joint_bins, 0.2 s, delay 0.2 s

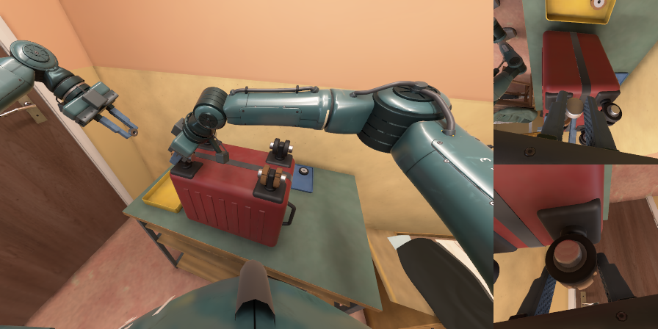R joints 100 1 -95 83 85 -47 12, 482 203 311, 29 60 -74, -95 30 -13, 49. L joints 91 59 -71 66 116 -97 -98, 528 357 355, 7 -56 -82, 92 -29 28, 21. Torso joints 374. Base. Head 2 41. Camera 114 3 590, 76 3 -65, 3 -100 0

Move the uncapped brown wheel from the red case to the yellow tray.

127 125 129 123 129 128 126 89 128 128 128 128 128 128 128 1 128 128 128 128 128 128
